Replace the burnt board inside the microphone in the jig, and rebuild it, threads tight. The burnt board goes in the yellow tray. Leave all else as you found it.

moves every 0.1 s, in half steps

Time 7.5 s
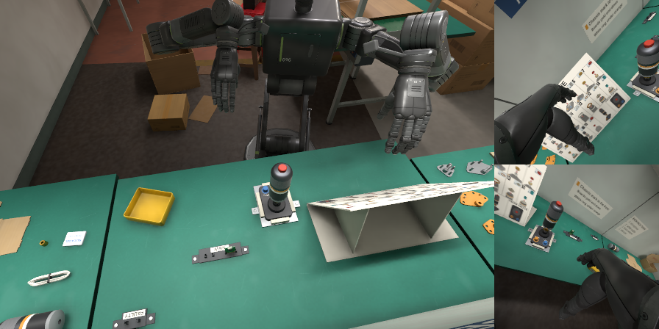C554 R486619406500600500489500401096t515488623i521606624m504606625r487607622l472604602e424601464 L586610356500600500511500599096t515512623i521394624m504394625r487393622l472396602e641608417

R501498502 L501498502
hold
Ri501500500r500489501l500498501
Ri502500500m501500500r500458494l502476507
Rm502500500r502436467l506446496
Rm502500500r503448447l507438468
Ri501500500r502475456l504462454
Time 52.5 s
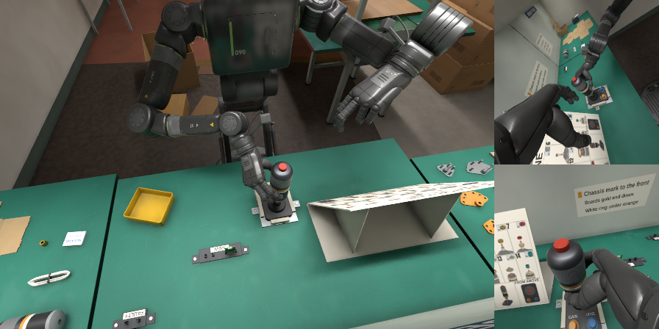C554 R520649339570571491488500401048t516515624i524578625m506578625r490540561l479540555e415630392 L565603361500600500591500542076t515498624i523408625m506408625r490460566l478461559e616605419

R499498496502434499500e454434481
R499498498500440500500r500501497l500500498
R499498498499444498500
R499498496501448497500
R499498496502450499500t501528493m500484496r499501499l500501499
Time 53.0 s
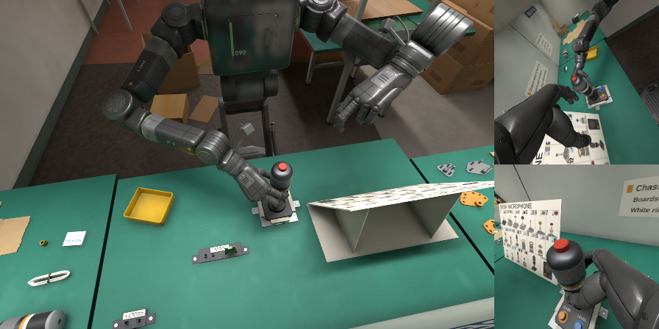C554 R520649339565571528539500408048t516515624i525578625m506579625r490541557l479540552e409614386 L565603360500600500591500542076t515498624i523408625m506408625r490460566l478461559e616605419

R501498496500450500500
R503498495498444501500e558526485
R504498494500430500500r500502499l500501499
R504498494501422497500
R505496496499428498500
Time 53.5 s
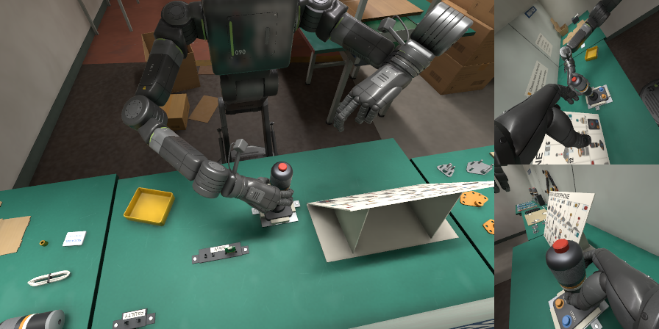C554 R520649338541570558582501442048t516515624i525578625m507579625r490543556l478542551e427616380 L565603361500600500591500542076t515498624i523408625m506408625r490460566l478461559e616604420

R504496499499444498500t500518497i498490499m499490498
R503496501498462501500t500503500i500498500m500498500r500499500
R499496503498476501500t500499500i500501500m500501500
Rt500499500i501502500m501502500
Rt500499500i500502500m500502500
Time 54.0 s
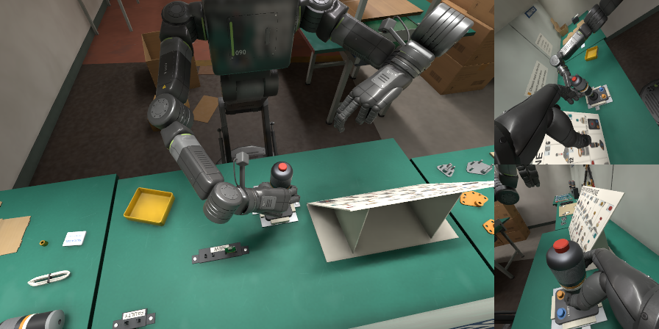C554 R521649338521571568596500471053t516512624i525580625m507580625r490542556l478542551e445611376 L565603360500600500591500542076t515498624i523408625m506408625r490460566l478461559e616604420

R496498501500500500500t500498500i500502500m500502500
Rt500494500i500507500m500507500r500499502l500499501
Rt500495500i499507500m500507500r500499506l501498505
Rt500497500i499503500m500504500r500499506l500498504
R497498503500504500500m500499500r500499504l500500504
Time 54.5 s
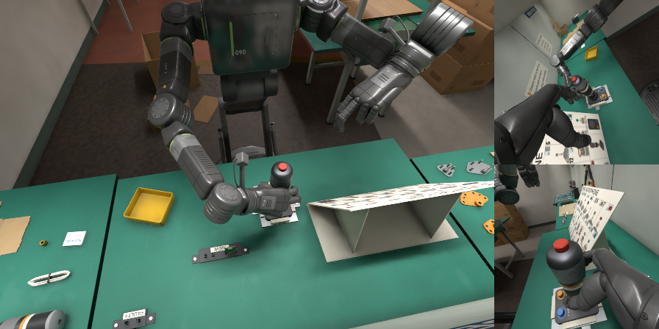C554 R520649338521571568596500471065t516508624i524587625m507588625r490541561l478540554e446611376 L565603361500600500591500542076t515498624i523408625m506408625r490460566l478461559e616604420

R497498503500512500500r500500502l500499504
R493498504500526500500r500500502l501499504
R491498505500542500500r500500502
R489498506500558500500r500500502
R490498507500574500500t499501500r500500502l500500501e381512536
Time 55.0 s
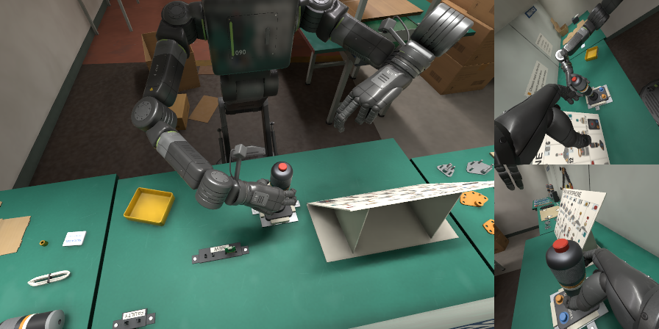C554 R520649338538571559583501445063t516507624i524586625m507586625r490540564l479539559e428617380 L565603361500600500591500542076t515498624i523408625m506408625r490460566l478461559e616604420

R490498509500574500500e393492533
R493496511499566498500
R499496511499556498500e451488518
R501496510501552497500e471510520
R501498510502552499500e487532523
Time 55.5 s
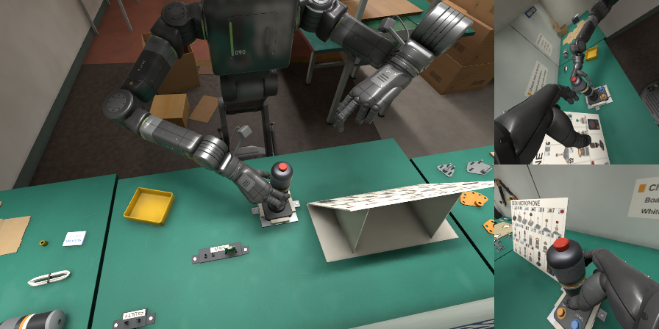C554 R520649339564571529541500409063t515508624i524586625m507586625r490540566l478539560e410615386 L565603361500600500591500542076t515498624i523408625m506408625r490460566l478461559e616604419

R498498507500554500500
R498496507498558501500
R498498507499562498500
R501498508500572500500
R503500510500588500500e592572510
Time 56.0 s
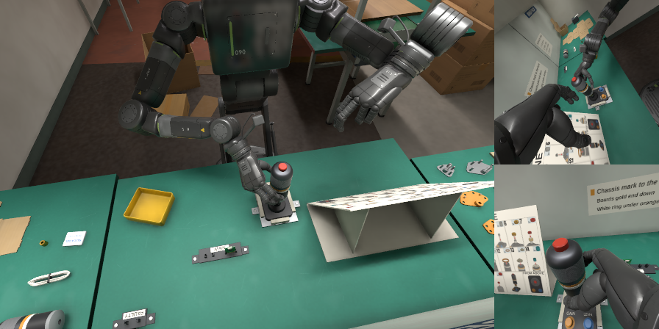C554 R520649340570571493490501401063t515508624i524586625m507586625r490540566l478539560e414630393 L565603361500600500591500542076t515498624i523408625m506408625r490460566l478461559e616604419

R505496509498598501500e621564503
R505498509498596501500e635550501
R505498509500584500500t500505500i500495500m500495500e631532502
R505500509501570502500e614516503
R504498507501552502500t500505500i500495500m500495500
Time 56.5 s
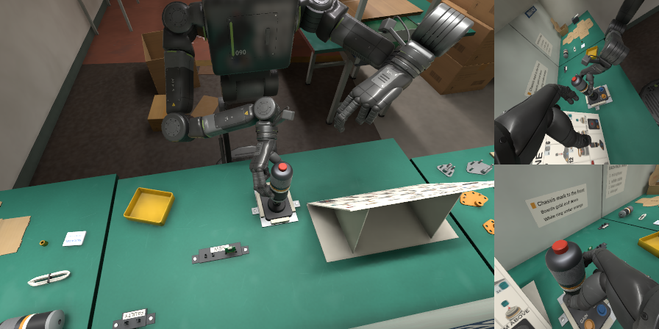C554 R520649340547570446424501435056t515511624i524582625m507582625r490540566l478539560e444641394 L565603361500600500591500542076t515498624i523408625m506408625r490460566l478461559e616605419

R502498506501534502500t500504500i500495500m500495500
R499500503t500499500i500495500m500495500
R497500499501494502500t501500500i500499500m500499500
R496500499500474500500t501513499i499495500m499495499r500500499l500501499
R495498497500456500500t502525496i499491498m499491497r500500497l501500497
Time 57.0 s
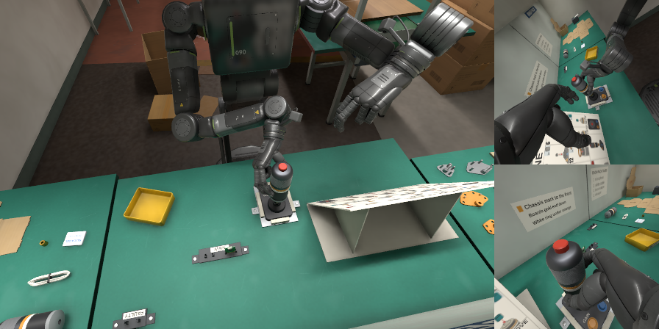C554 R520649340542571443419500441052t515512624i524579626m506579625r490540565l478539559e448642394 L565603361500600500591500542076t515498624i523408625m506408625r490460566l478461559e616604419

R492498496500440500500t502531494i499487498m499487497e403486493
R491498492500426500500t502528494i499487498m500487497r500500497l501501497
R491500492500410500500t501530493i499485497m500485496r500500497l501501497e368456494
R493500490502400499500i499485498e370436494
R495500491502406499500r500500497l500500498e396426490
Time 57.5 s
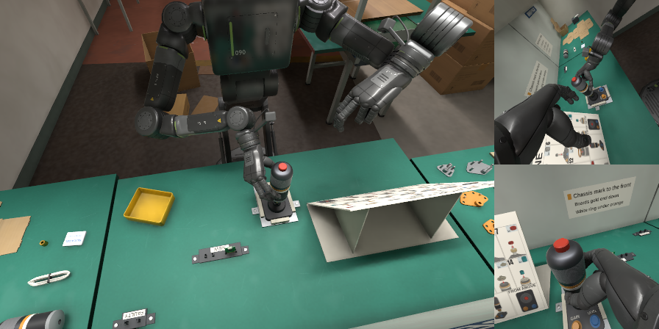C554 R520649340568571483476500403049t516515624i524579625m506579625r490540561l479540555e419633392 L565603361500600500591500542076t515498624i523408625m506408625r490460566l478461559e616605419

R498498494501424497500l500500498e432430486
R499498496499438498500r500501497l500500498
R501500496500442500500
R501500496500444500500l500501498
R501498496502448499500i498484497r499501499
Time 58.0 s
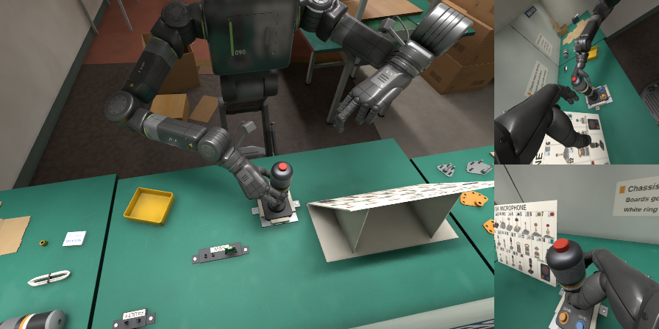C554 R520649339566571524533500406049t515515624i524579625m506579625r491541557l479540552e409616387 L565603360500600500591500542076t515498624i523408625m506408625r490460566l478461559e616604419

R501498496500450500500
R503498495500450500500
R503498495500442500500t500529493m500485497r500501499l500501500e564530484
R504498494500428500500
R505498496499424498500
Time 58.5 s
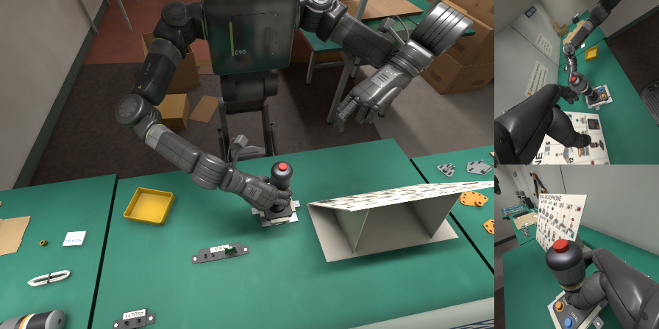C554 R520649338547571553574501433049t515515624i524579625m506579625r490542556l478542551e422617382 L565603361500600500591500542076t515498624i523408625m506408625r490460566l478461559e616605419

R506498498499430498500
R504498501499446498500t500515498i499492499m500492499
R503496501500464500500t501500500i501500500m500499500
R499496503498480501500t500499500i500501500m500501500
R497496503498492501500t500499500i500502500m500502500
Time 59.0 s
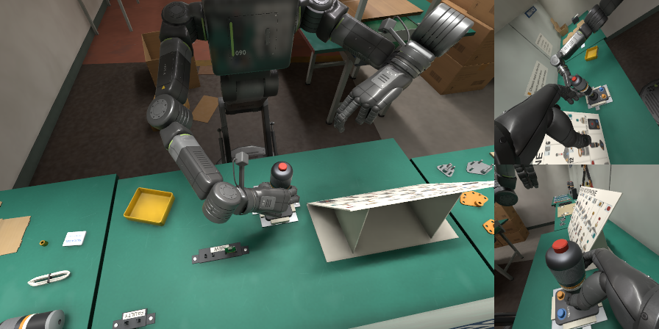C554 R521649338521570568595500470052t515513625i524580625m506580625r490542556l478542551e445612376 L565604360500600500591500542076t515498624i523408625m506408625r490460566l478461559e616605419

Rt500499500i500502500m500502500
R497498503t500498500i500502500m500503500
Rt500494500i500507500m500507500r500500503l501498502
Rt500495500i500506500r500499504l500499502
Rt500497500i500503500m500503500r500497504l501498506
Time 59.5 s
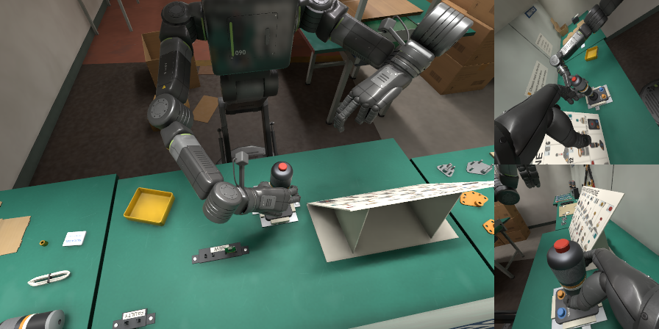C554 R520649338521571568596500471064t515508625i524587625m506587625r490542559l478540553e445612376 L565603361500600500591500542076t515498624i523408625m506408625r490460566l478461559e616605419

R497494497496500501500t500496500i500503500m500503500r500498505
R493484485489500504500t500492500i500507500m500507500r500499505l500499503
R487472473479500507500m500506500r500500504l500500502
R484462463471500509500l500500502
R478460457466504511500r500500502 L491498499500504500500
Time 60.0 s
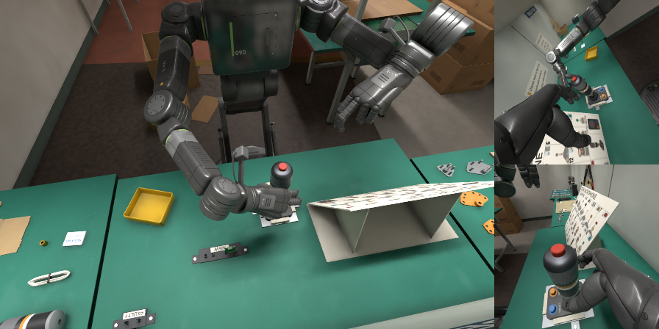C554 R518645333517580558596501471078t515500625i524594625m506594625r490540565l478539558e444607374 L565603361500600500591500542076t515498624i523408625m506408625r490460566l478461559e616605419

R470458453461510515500 L481500494500512500500
R461462450459516517500 L465502488499524498500
R456462447457520518500e443460499 L450504481499534498500
R447466458454518519500 L437508474500544500500e450486451
R436468477449510519500 L427510469500552500500e445474446
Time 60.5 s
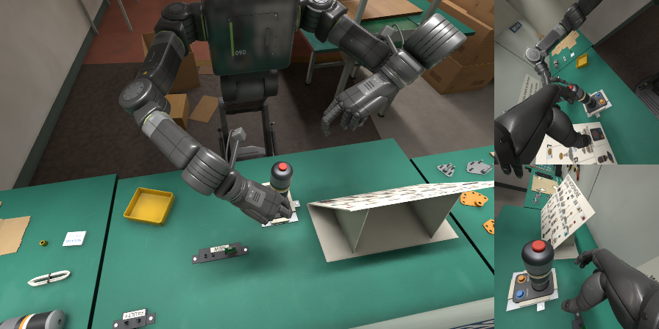C554 R509636318509597523591501458079t515500625i524594625m506594625r490540566l479539559e431597374 L556605356500600501598500520076t515498624i523408625m506408625r490460566l478461559e608603411

R423478510452496513500 L421510469498556501500e438464444
R413488549454478508500 L418510468498558501500e430460445
R409492578458464507500 L417508466498558501500e417456445
R410498592463458508500 L419510465500556500500e407448446
R411500594465456507500 L420510467500556500500e396444452
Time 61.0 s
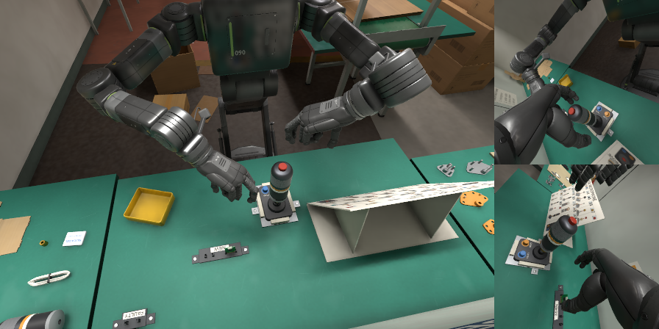C554 R487633328501599483597495477079t515500625i524594625m506594625r490540566l479539559e401596386 L535608347500600501595500469076t515498624i523408625m506408625r490460566l478461559e589592397

R411502594465456507500 L424510466498558501500e381438458
R417502588468458506500 L434522471498550501500t500498500i500502500m500501500e386448472
R427500578473464507500 L451540480498536501500t501487501i500507501m500506500r500500499l501500499e411470485
R444500562478470505500 L475556489498520501500t500497500i500502500m500502500r500500501l501500500e449500493
R462500544484478503500 L494562496498508501500t501487500i500507500m500507499r500500498l501500499
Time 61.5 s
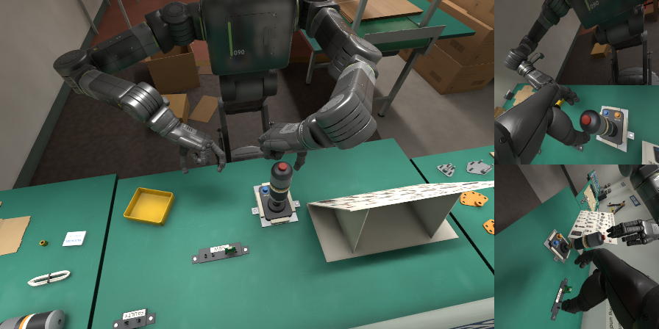C554 R466633347506590457599498511079t515500625i524594625m506594625r490540566l479539559e378595408 L520616340500600500577500436064t515491625i523413626m506411625r490460565l479461559e565583390

R479500526490486503500 L504560499t500503499i500500499m500502500r500500501l500500501
R494498513 L504554501t500497500i500502500m500504500r500499500
L503544501t499504499m501500500r500500501
R501498502 L501538504t500502500
L501526504t500496500i500505500m500505500
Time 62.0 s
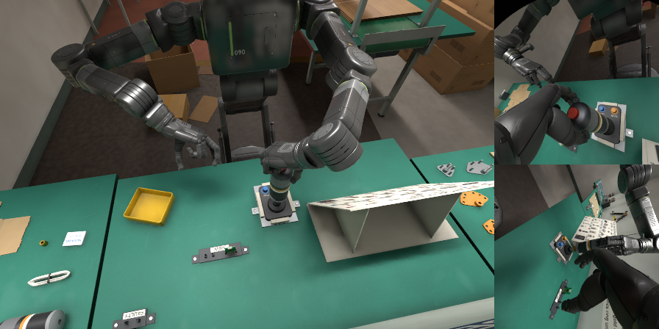C554 R463633350508588454599500517079t515500625i524594625m506594625r490540566l479539559e375594412 L520630339500600500577500436062t515491624i523415625m507415625r490460566l479461560e566590390

L501512504m500505500
Li500505500m500505500
Lt500501500i500505500m500505500
Li500505500m500505500
Li501500500m499500500
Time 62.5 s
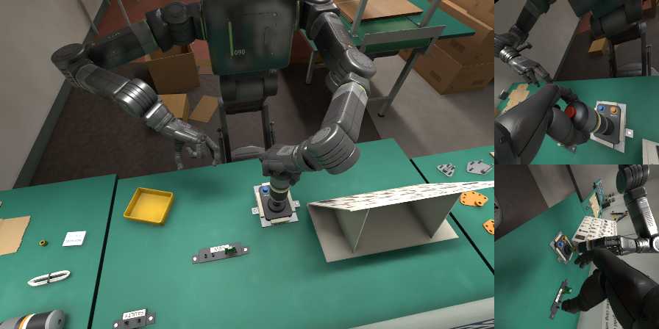C554 R463633350508588454599500517079t515500625i524594625m506594625r490540566l479539559e375594412 L520632339500600500577500436055t515491625i523421626m506422625r490460566l479461560e566591390

Lt501486499i500504499m500503499r500500499l500500499
Lt501473496i499509499m500508498r500500497l500500497
Lt502466493i498515498m500514496l501500497
Lm500515496r500500497
L501496504500496500500t503467493i498518497m499517496r500500497l501499498
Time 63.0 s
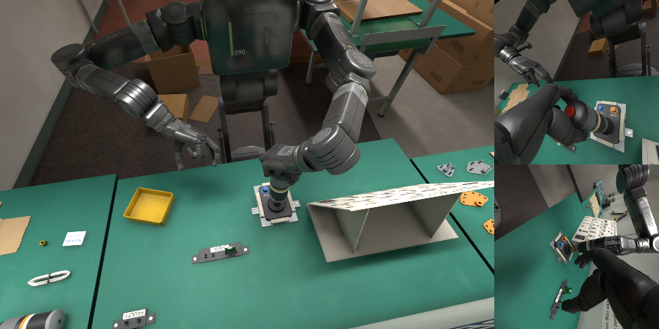C554 R463633350508588454599500517079t515500625i524594625m506594625r490540566l479539559e375594412 L520632339500600500577500436051t514487624i524421625m506422625r490460563l479461557e566591390

L501496504500486500500l501500498
L501498504500470500500t504467492r500500497l500500498
L501498504498450501500t504466492r500500497l500500498e568518514
L503498501498428501500
L503498503500410500500i499516497r500499497l500499498
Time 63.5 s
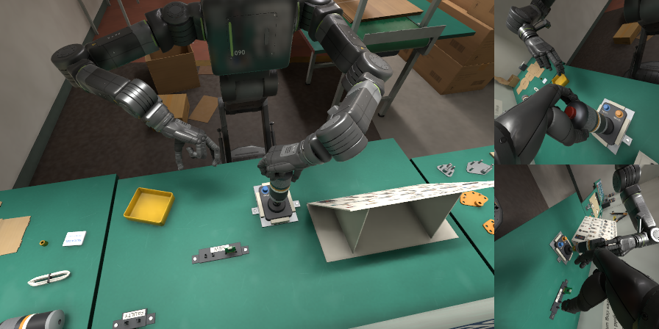C554 R463633350508588454599500517079t515500625i524594625m506594625r490540566l479539559e375594412 L520632339501600500596499473050t515488625i523422625m505423625r490460559l479460554e579595393

L501498504501398502500
L501498502501396502500e584506538
L501498502500396500500i498516497m501515496r500499499l500499498
L499498504500400500500
L499498504498402501500e528494516
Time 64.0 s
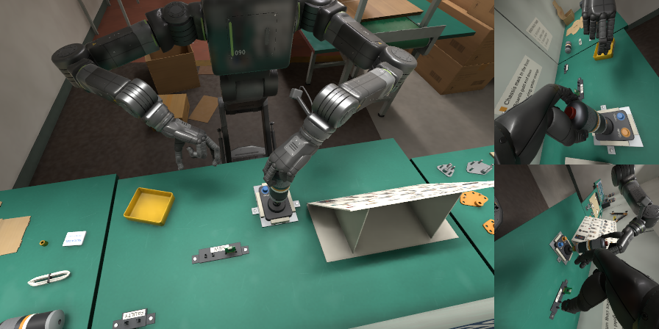C554 R463633350508588454599500517079t515500625i524594625m506594625r490540566l479539559e375594412 L521632339500600500581499559050t513488624i524422625m506423625r490459557l478458551e598596402

L499498503498404501500r499499499
L499498503500404500500
L500500500499400498500
L502500499499396498500
L502500499499392498500
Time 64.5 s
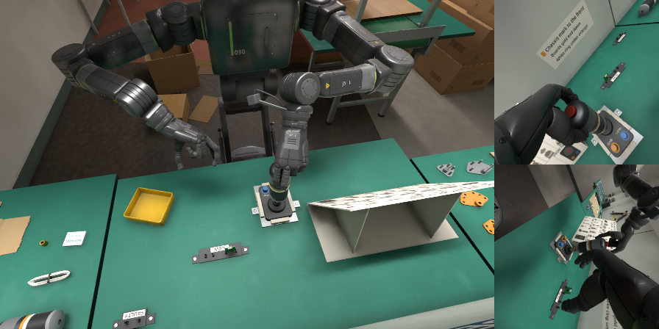C554 R463633350508588454599500517079t515500625i524594625m506594625r490540566l479539559e375594412 L520632339500600500506500600050t514487625i524422625m506423625r490458556l478458551e595594400

L503500501499394498500
L503500501499394498500e415488464
L501500504501398497500e416458468
L501500504501408497500e420438473
L501500504501426497500t506467492i498517497r500499500e436440483
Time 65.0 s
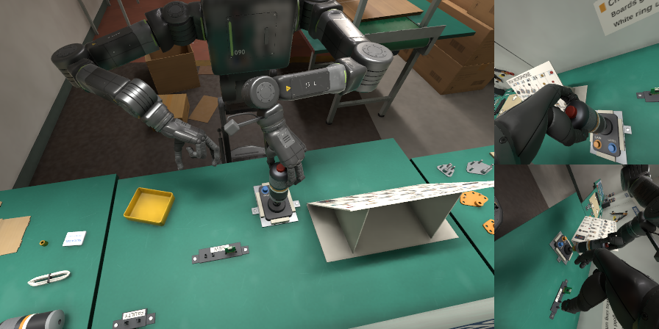C554 R463633350508588454599500517079t515500625i524594625m506594625r490540566l479539559e375594412 L520632339500600500428500570050t514487625i524422625m506423625r490458556l478458551e576588392

L503500503500448500500e450456489
L503498501500468500500e469468495
L501494502502484499500
L501492502502494499500e489480499
L501486502e494478500
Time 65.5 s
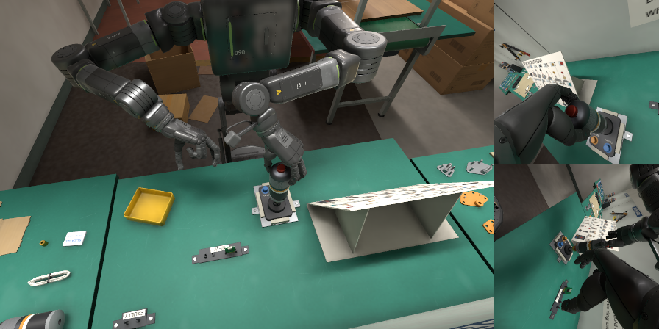C554 R463634350508589454599500517079t515500625i524594625m506594625r490540566l479539559e375594412 L521631339500600500415500553050t518487625i524421626m506423625r490457556l478458551e569580390

L501484502t501467492e496476501
hold
L503492503
hold
L503496501
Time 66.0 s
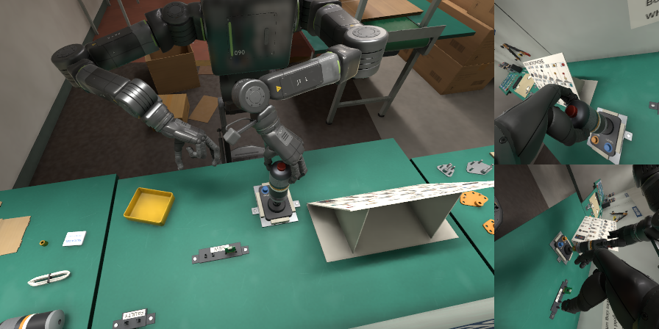C554 R463633350508588454599500517079t515500625i524594625m506594625r490540566l479539559e375594412 L521630339500600501416500554050t517487625i524421626m506423625r490457556l478458551e569577391

hold
Lt500467492
hold
R506498504 L505496503
hold
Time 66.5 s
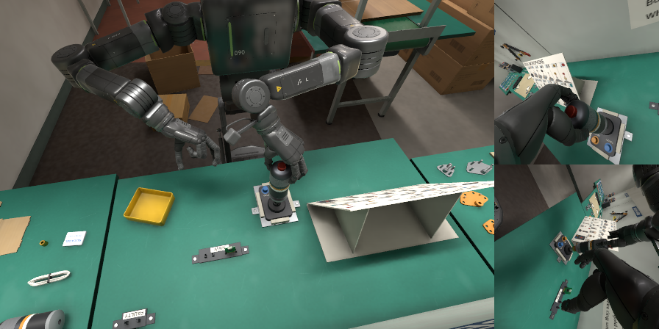C554 R463633350508588454599500517079t515500625i524594625m506594625r490540566l479539559e375594412 L521629339500600501416500554050t516487625i524421626m506423625r490457556l478458551e569577391

L505496503
hold
hold
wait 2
Rt500497500i497504500m499487497
Rt500493500i494508500m499464483
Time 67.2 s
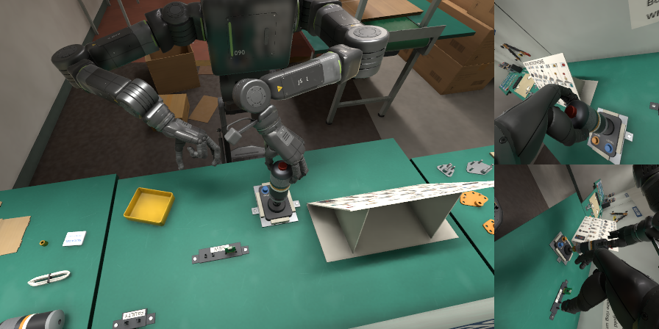C554 R463633350508588454599500517079t515498625i522597625m506586624r490540566l479539559e375594412 L521629339500600501416500554050t516487625i524421626m506423625r490457556l478458551e569576391

Rt500490499i492510499m499456463
Rt500492498i494507498m501465458
Ri497503499m501485470
Rt500498499m501496488
Rm500498493
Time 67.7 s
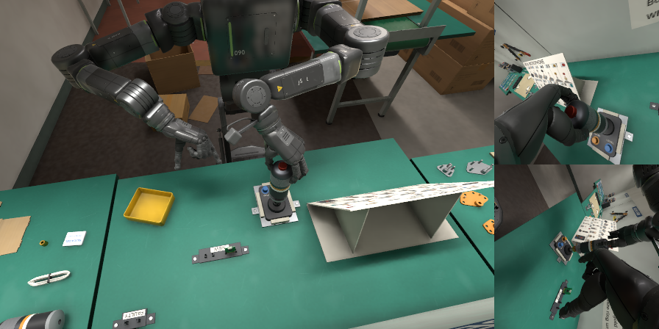C554 R463633350508588454599500517071t515489623i515605624m506544579r490540566l479539559e375594412 L521629339500600501416500554050t516487625i524421626m506423625r490457556l478458551e569576391

Rm500499495
Rt500510502i499495502 L502488506498500501500e501486502
Rt500515502i499490502 L502476508496498501500e504468505
Rt501516498i500489502 L504460507496498501500e502454508
Rt500512493i500490500 L504450505e497446509
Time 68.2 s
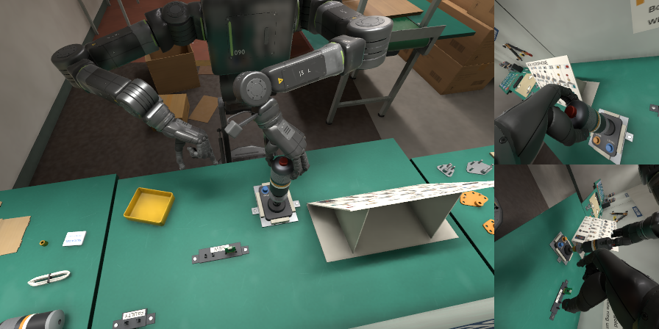C554 R463633350508588454599500517048t515504623i515592627m506543574r490540566l479539559e375594412 L521624340499600499415500553050t516487625i524421626m506423625r490457556l478458551e570571391

Rt500510487 L503432503e494438513
Rt501510485i500499498 L501420504e492428520
Rt501511488i500496490 L517410507500510500500e514430525
Rt501506494i501490484 L545418517500526500500e561446533
R503496503i501489483 L578440525500542500500e606468541
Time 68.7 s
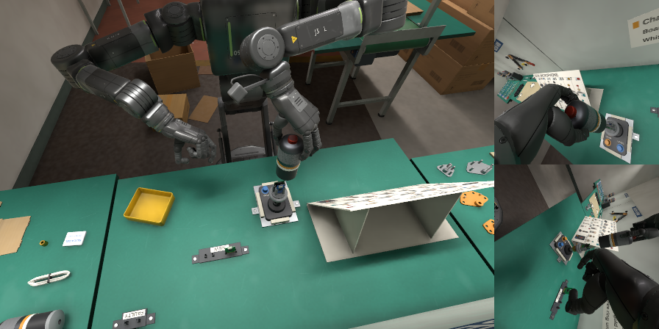C554 R463633350508588454599500517028t516518607i516581614m506543574r490540566l479539559e375594412 L527605342500600499422501562050t516487625i524421626m506423625r490457556l478458551e574555397

Rt500502500i501491490 L596460532500552500500e631484554
Rt500506499i500499503m500500499r500500499 L603478534500558500500e637500565
Rt500501499i500500499m500501500r500501500 L602482534500560500500
R506498500497500499500i501497498 L599484533502558499500
R523498499496500499500t500504499i502489493m500500498r500500498l500500499 L599482533502558499500
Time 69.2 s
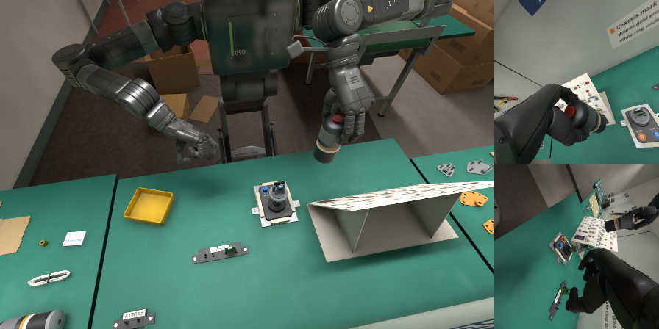C554 R464633350508588453599500517024t516520606i517574608m506544574r490541566l479539559e375594412 L552600350499600500462500593050t516487625i524421626m506423625r490457556l478458551e607556415

R547496495491500499500t501512497i503484493m500500497r500500497l501500497 L595484532500554500500
R571494492489498497500t500499501i499502501m500500501r500500501l500500501 L587486529500550500500t500467492
R589492490485498499500m500500502r500500502 L571488523500540500500
R599492487482500497500l500500502 L551490515500530500500
R603492488482500495500 L528492510500518500500
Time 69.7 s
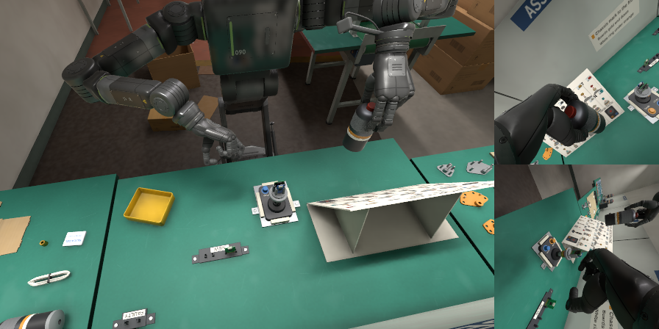C554 R485632347510582443598500518023t516521607i516574608m506544574r490540566l479539560e385599400 L571597356499600500498500600050t514487624i524422626m506422625r490457556l478458551e626565434

R605494487482498495500 L510496505
R605494487480498496500e578520437
R604492485480500496500 Lt503467492m500516495
R603494486480500496500 L499496503
R597502488482498497500
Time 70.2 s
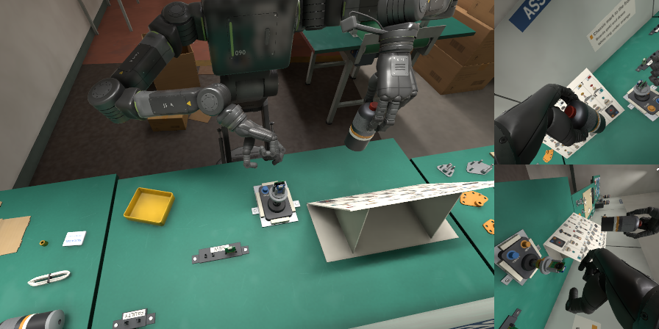C554 R513631343513571431598500519024t516520607i516574608m506544574r490540566l479539559e405605385 L571597356499600500500500600050t514487624i524422626m506422625r490457556l478458551e627566436

R576518488487498498500
R544538486491500499500 Lt504467492
R515546487
R501542491
R496528495
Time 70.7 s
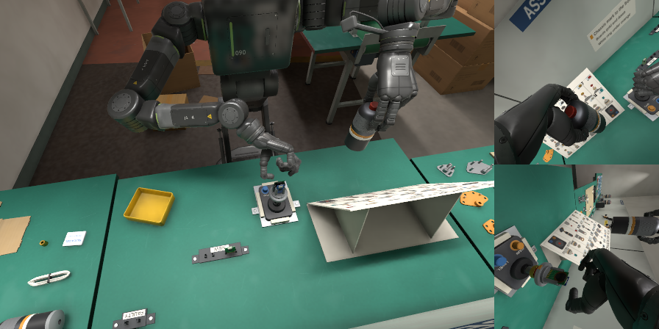C554 R522640340514567427598501519024t516520607i516574608m506544574r490540566l479539559e416612382 L571597356499600500500500600050t515487624i524421626m506422625r490457556l478458551e627566436

hold
hold
hold
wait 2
R496498501 L494496502
hold
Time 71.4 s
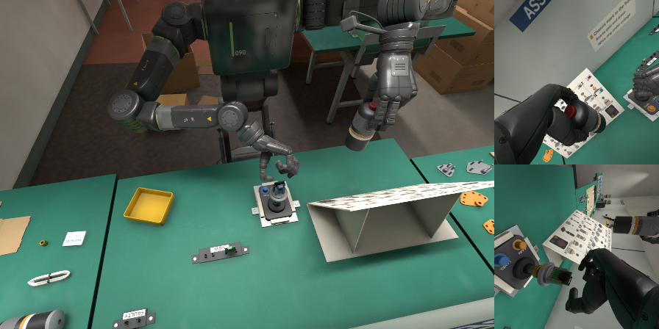C554 R521641339514567427598500519024t516520607i516574608m506544574r490540566l479539559e415613382 L571597356499600500500500600050t515487624i524421626m506422625r490457556l478458551e627566436

R496498501
hold
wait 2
R498508501499500498500
R498520501
R498526501
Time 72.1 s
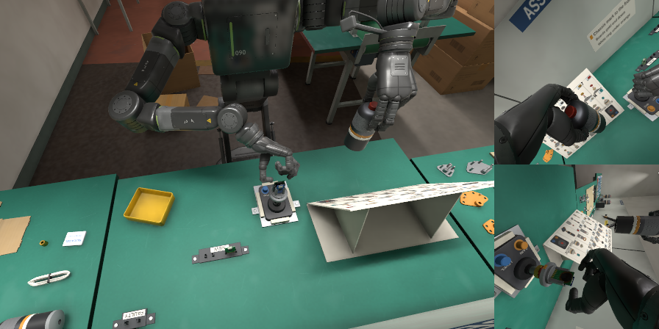C554 R521643339514567427598500519024t516520607i516574608m506544574r490540566l479539559e415615383 L571597356499600500500500600050t515487624i524421626m506422625r490457556l478458551e627566436

R498520501
hold
hold
R498498501
Rt501505500i501495500
hold
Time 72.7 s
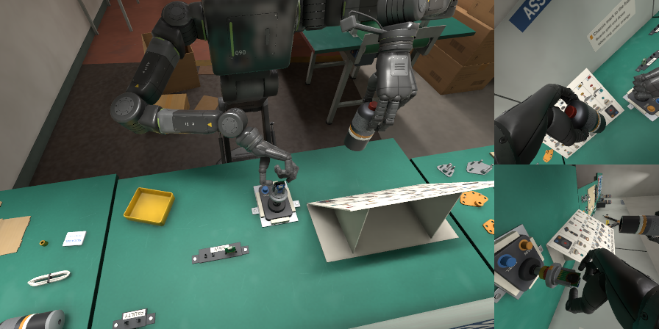C554 R521646339514567427598500519023t517521607i516573608m506544574r490540566l479539559e415616384 L571597356499600500500500600050t515487624i524421626m506422625r490457556l478458551e627566436

Ri501495500
Rt500502500i501495500
Ri501495500
Rt500502500i500494500
Rt500499499i500499499
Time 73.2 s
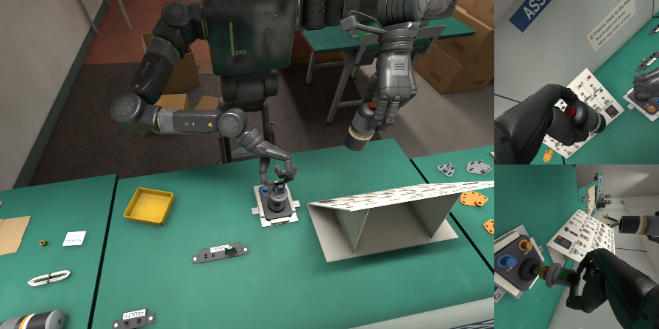C554 R521646339514567427598500519015t517525607i518566608m506544574r490540566l479539559e415616384 L571597356499600500500500600050t515487624i524421626m506422625r490457556l478458551e627566436

Rt500501499i500499499m500500498r500500498l500500498 Lt504467492i497518496
R497494503m500500497r500500497
R497488505t500503499i500496499m500500497l501500497
R497476505m500500497r500500497
R497464505i500497499m500500497r500500497l500501498
